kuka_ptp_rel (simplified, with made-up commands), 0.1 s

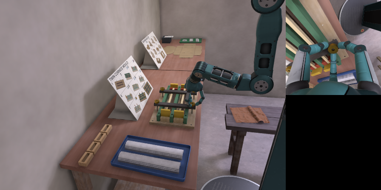R joints -10 -12 117 -31 -78 -130, 353 -11 89, 0 0 -100, -75 66 0, 30, tips 0 -25 151, 20 11 151, -20 12 151. Torso joints 835. Base. Camera -26 944 701, 54 -70 -47, -82 -57 -8

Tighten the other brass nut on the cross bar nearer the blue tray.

PTP_REL {A1 0.04, A2 -0.07, A3 0.09, A4 0.02, A5 0.03, A6 -0.03}
GRIP(32.3)
SET_middle({middle_x -1.4, middle_y 0.8, middle_z 0.2})
